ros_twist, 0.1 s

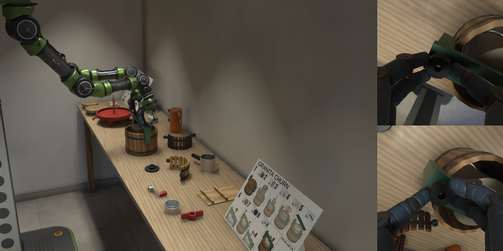R 672 -109 1011, -10 12 -99, -63 76 16, 20, tips 0 -19 145, 12 19 146, -12 18 146. L 669 105 1011, -5 15 -99, 32 -93 -16, 20, tips 0 18 144, 12 -20 146, -12 -18 146. Base. Camera 32 -2091 1753, 39 86 -34, 91 -41 2

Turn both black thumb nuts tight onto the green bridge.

right_twist: {linear: {x: -0.012, y: 0.000, z: 0.000}, angular: {x: -0.01, y: -0.01, z: -2.25}}
right_gripper: {position: 0.005}
right_thumb: {thumb_x: 0.000, thumb_y: 0.010, thumb_z: 0.000}
right_index: {index_x: 0.000, index_y: -0.010, index_z: 0.000}
right_middle: {middle_x: 0.000, middle_y: -0.016, middle_z: 0.000}
left_twist: {linear: {x: -0.009, y: 0.000, z: 0.000}, angular: {x: -0.04, y: 0.01, z: -2.21}}
left_gripper: {position: 0.005}
left_thumb: {thumb_x: 0.000, thumb_y: 0.000, thumb_z: 0.000}
left_index: {index_x: 0.000, index_y: 0.000, index_z: 0.000}
left_middle: {middle_x: 0.000, middle_y: 0.000, middle_z: 0.000}
cmd_vel: {linear: {x: 0.000, y: 0.000}, angular: {z: 0.00}}
